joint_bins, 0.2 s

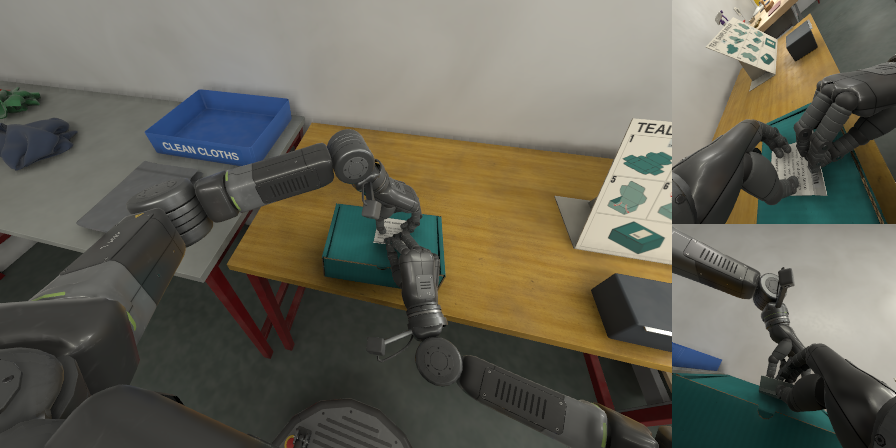R joints 40 31 -86 111 111 58 -62, 449 36 104, 75 52 -41, 47 2 88, 0, tips 15 45 123, 23 56 125, 6 56 124, -10 43 55, -22 42 50. L joints 69 31 -68 94 72 -63 -8, 507 38 96, 2 2 -100, -44 90 1, 34, tips 15 -21 124, 24 -70 125, 7 -71 125, -10 -40 66, -21 -39 60. Torso joints 269. Base. Head 19 46. Camera 97 26 574, 61 22 -76, 32 -95 -2

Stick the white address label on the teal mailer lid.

128 128 128 128 129 128 127 0 128 128 128 128 128 128 128 128 128 128 128 128 128 128 128 128 128 128 128 128 128 128 90 128 128 128 128 128 128 128 128 128 128 128 128 128 128 128 128 128 128 128 128 128
